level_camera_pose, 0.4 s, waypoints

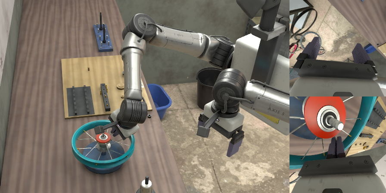R -58 894 995, -32 86 41, -60 -52 61, 2. L 231 690 747, 0 100 0, -64 0 77, 94. Base. Camera 1830, 3 60 80, 100 -5 0
R486723499468586541440448561002 L558672437500600500436500577094 B500500500

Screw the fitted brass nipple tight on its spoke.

R485724499535593488421537549000
